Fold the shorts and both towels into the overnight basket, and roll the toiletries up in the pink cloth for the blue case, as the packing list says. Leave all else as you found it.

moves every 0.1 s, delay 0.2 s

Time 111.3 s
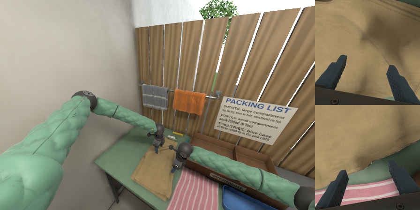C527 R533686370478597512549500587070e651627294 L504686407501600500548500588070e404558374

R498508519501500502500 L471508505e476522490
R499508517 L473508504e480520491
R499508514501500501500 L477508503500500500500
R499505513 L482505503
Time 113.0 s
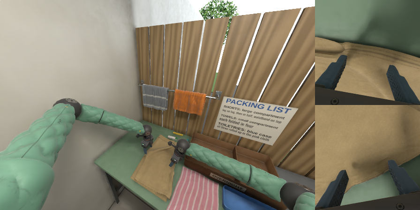C527 R532693384475596514549500587070e645629298 L483693411503600498549500587070e387565367

R499506499 L501506498
R499510500 L502510497501500501500
R499512500 L503513497501500502500
R498512500501500501500 L503513497501500502500
R498511500 L502512497501500502500
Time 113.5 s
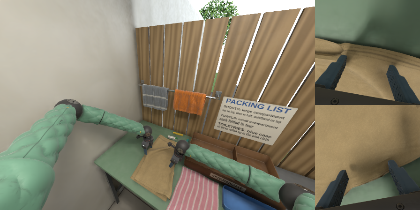C527 R532695384475596514549500587070e644630298 L484695411503600499549500587070e388567367

R499507499 L501508498
hold
hold
hold
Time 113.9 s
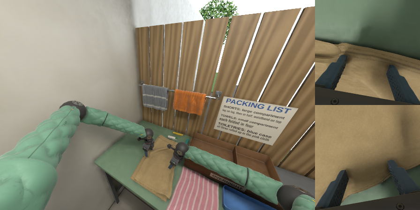C527 R531700385474596514549500587070e642633297 L485701410500600500549500587070e391570368

R500500499 L501499498
R501501499 L501501498
R501502499 L501501499
R501503499 L500501499
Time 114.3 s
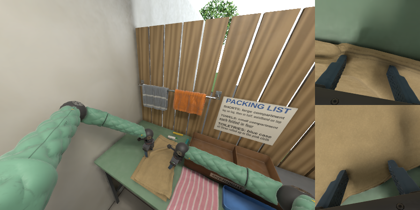C527 R531701385474596515549500587070e642633297 L485701410500600500549500587070e391570369

R500503499 L500501499
R500502499 L500501499
R500503499 L500502499
hold
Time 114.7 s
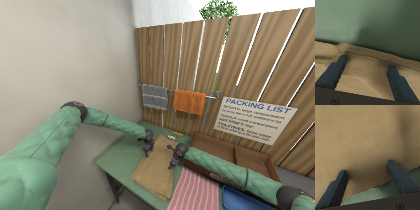C527 R531702385474595515549500587070e642633297 L485702411500600500549500587070e391571369

R501502499
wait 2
R500502499500500500492 L500501498500500500491
hold
L500501499500499500490
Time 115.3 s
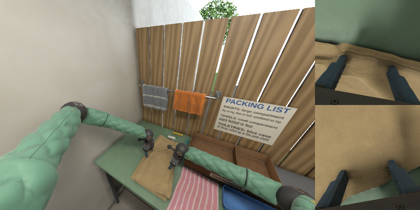C527 R531702385474595514549500587070e642633298 L485702411500600500549500587070e392571369

L500501499
L500501499
hold
R501502498500500500492 L500502499500500500494
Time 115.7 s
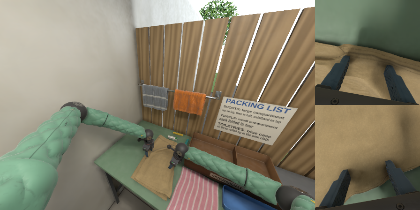C527 R531702385474595514549500587062e642633298 L485702411500600500548500588060e392571369

hold
R501503499 L501501499
hold
R501502498500500499493 L500501499500500500492
hold
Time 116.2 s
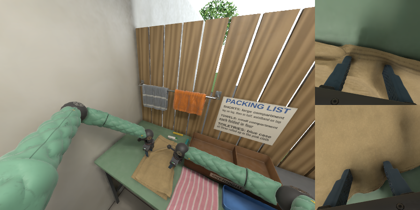C527 R531702385474595514549500587055e642633298 L485702411500600500548500588054e392571369

L500502499
hold
R501503499500500500492 L500501499501500500493
hold
hold
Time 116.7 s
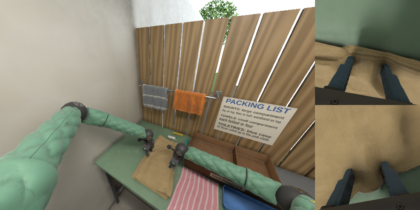C527 R531702385474596514549500587048e642633298 L485703411500600499548500588047e392571369

R501502499
R501502499500500500493 L500502499500500500492
hold
L500501499
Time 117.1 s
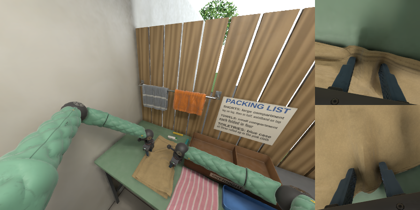C527 R530702385474596514549500587034e642633298 L485703411500600500548500588034e392571369

hold
R502503498501500500492 L500502499501500500492
hold
R501502498 L500501499
hold
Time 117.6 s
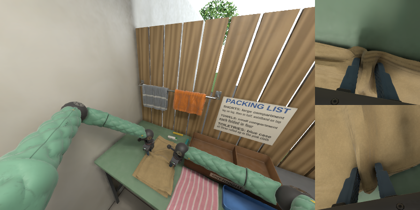C527 R530702385474595514548500587027e642633298 L485703411500600500548500588026e392571369

R501503499500500499492 L500502499500500499492
hold
L500502499
R501502498
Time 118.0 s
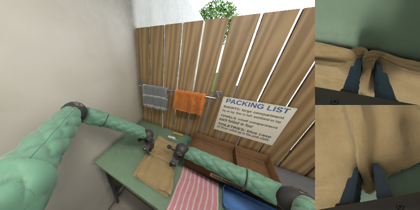C527 R530702386474595515549500587021e642633298 L485702411500600500548500588020e392571369

R502502498499500500490 L500502499500500500492
R501503499499500500490
R501503499500500500500 L500502499
hold
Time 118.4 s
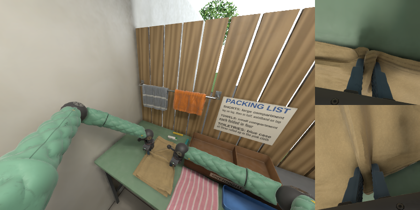C527 R531702386474595515549500587016e642633298 L485702411500600500548500588014e392571369

R501503498500500500492 L500501499500500500493
R501502498 L500501499500500500493
R501502498500500499493 L500502499500500500494
R501503498500500499493 L500502498501500500494
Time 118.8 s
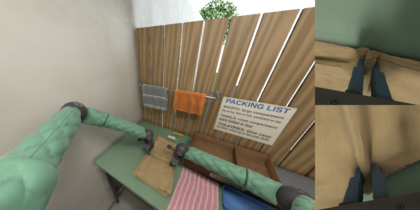C527 R531702386474595515549500587014e642633298 L485702411500600500548500588012e392571369

R501503498499500500493 L500502498501500500494
R501502498 L500501499
hold
L500502499
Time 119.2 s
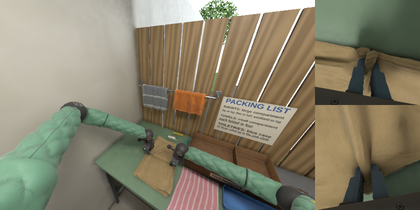C527 R531702386474595515549500587014e642633298 L485702411500600500548499588011e392571369

hold
R500503498
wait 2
R501495498 L500494499
R502488499 L501487500
R502482500 L502481501500501500500
